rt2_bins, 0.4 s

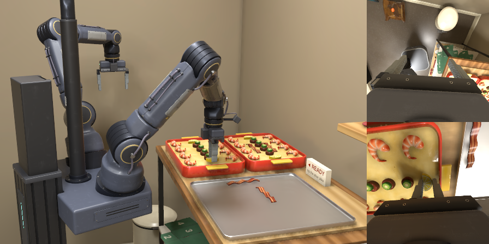R 438 -150 74, 0 -1 -100, -35 -94 1, 23. L 311 433 265, 0 0 -100, 96 -27 0, 110. Base. Camera -488 -1331 601, 54 80 -25, 83 -56 0

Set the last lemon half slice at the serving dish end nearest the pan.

0 128 129 121 128 128 128 205 128 128 128 128 128 128 0 128 128 128
